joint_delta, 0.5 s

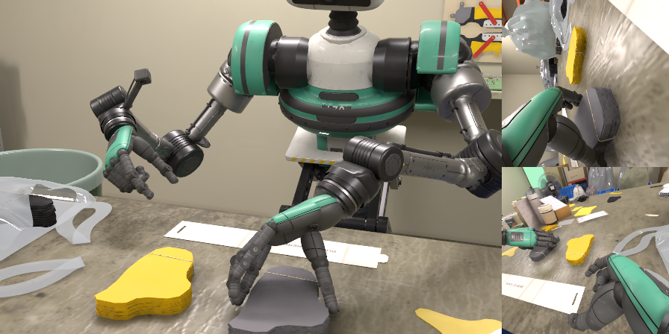R joints 28 35 13 114 74 -77 29, 553 -235 74, 1 76 -66, 100 0 1, 47, tips 15 4 124, 16 89 125, 6 44 74, -10 40 67, -21 39 59. L joints 75 21 -47 75 51 -51 -56, 755 48 19, 65 11 -75, -21 98 -3, 96, tips 15 12 123, 21 -106 124, 4 -106 125, -13 -107 122, -28 -104 102. Torso joints 107. Base. Camera 1303 198 365, -90 -32 -29, -33 94 -1

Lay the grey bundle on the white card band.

Rt500500500i500500500m500500500r500500500l501500500 L499499500498500502499500t500500500i500507501m500506500r500506500l500503502 B500500500
